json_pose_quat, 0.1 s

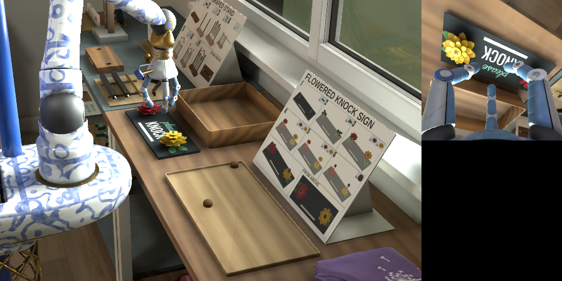R 387 242 104, -4 -2 -100, 9 100 -2, 50, tips 0 -33 147, 29 17 147, -29 17 147. Base. Camera -149 -1531 930, 32 83 -46, 93 -36 2
{"arm": {"position": [0.387, 0.242, 0.104], "rotation": [0.017, -0.047, -0.999, 0.012], "gripper": 0.050, "thumb": [0.000, -0.033, 0.147], "index": [0.029, 0.017, 0.147], "middle": [-0.029, 0.017, 0.147]}, "base": [0.000, 0.000, 0.000]}

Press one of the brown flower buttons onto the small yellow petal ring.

{"arm": {"position": [0.387, 0.187, 0.101], "rotation": [0.014, -0.047, -0.999, 0.015]}}
